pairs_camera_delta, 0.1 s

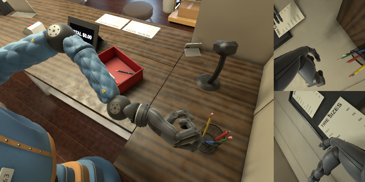R -5 294 157, 57 -70 42, 72 19 -67, 96, tips 17 -13 122, 29 106 123, 6 107 125, -18 107 121. L 165 93 412, 96 -22 15, -27 -73 63, 17, tips 17 -23 108, 26 -70 109, 6 -44 75, -13 -40 66. Camera 642, -7 -59 -81

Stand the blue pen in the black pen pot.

R: rotation rx=-0.1 ry=+0.0 rz=+0.0 | L: position x=-3 y=-5 z=-6 rotation rx=+0.0 ry=+0.0 rz=-0.1 grip=+1 thumb thumb_x=+0 thumb_y=+0 thumb_z=+0 index index_x=+0 index_y=+0 index_z=+0 middle middle_x=+0 middle_y=+0 middle_z=+0 ring ring_x=+0 ring_y=+0 ring_z=-1
